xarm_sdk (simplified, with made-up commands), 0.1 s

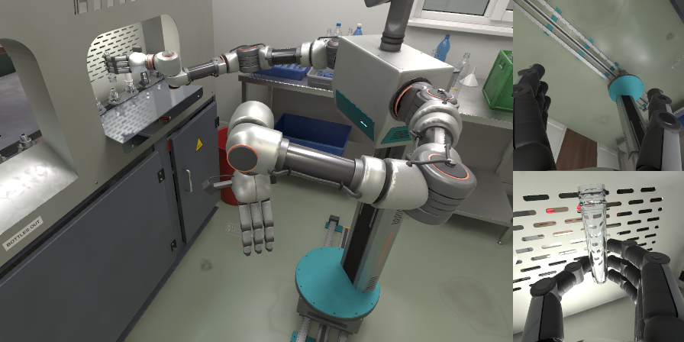R 927 -482 1282, 95 -32 -3, 32 95 0, 18, tips 0 -18 144, 23 18 146, 0 18 146, -23 18 146. L 594 395 1195, 0 0 -100, 0 -100 0, 126, tips 0 76 145, 23 -74 147, 0 -74 147, -23 -74 147. Base. Camera 730 894 1712, -23 -77 -59, -96 26 3
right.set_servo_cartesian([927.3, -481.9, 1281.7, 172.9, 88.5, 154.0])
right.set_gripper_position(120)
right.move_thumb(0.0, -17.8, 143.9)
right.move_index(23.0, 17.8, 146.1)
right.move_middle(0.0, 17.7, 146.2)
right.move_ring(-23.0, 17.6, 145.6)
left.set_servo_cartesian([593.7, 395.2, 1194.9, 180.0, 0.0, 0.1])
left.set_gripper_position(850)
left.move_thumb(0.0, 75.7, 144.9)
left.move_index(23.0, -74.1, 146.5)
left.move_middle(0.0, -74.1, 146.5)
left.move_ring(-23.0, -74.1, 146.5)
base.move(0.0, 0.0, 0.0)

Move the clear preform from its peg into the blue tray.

right.set_servo_cartesian([891.2, -469.6, 1283.6, 177.4, 82.0, 158.6])
right.set_gripper_position(20)
right.move_thumb(0.0, -3.8, 137.9)
right.move_index(23.0, 9.1, 143.2)
right.move_middle(0.0, 9.6, 143.8)
right.move_ring(-23.0, 10.2, 143.0)
left.set_servo_cartesian([593.0, 395.1, 1195.3, 180.0, 0.0, 0.1])
base.move(-0.1, -0.1, 0.0)
